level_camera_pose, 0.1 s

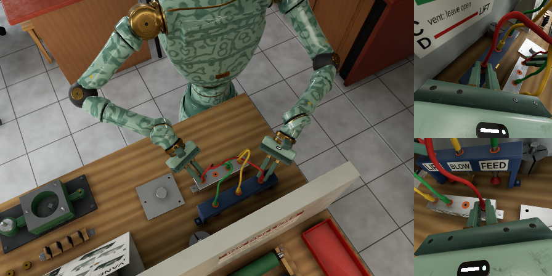R -42 1123 427, 61 57 -55, -67 1 -74, 12. L 162 1063 406, -48 54 -69, -82 0 57, 12. Base. Camera 1185, -2 89 46, 100 2 0
R489781357561557445433501426012 L540766352452554431418500557012 B500500500

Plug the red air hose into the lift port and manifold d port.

R489781356561557445433501426000 L540766351452554431418500557000
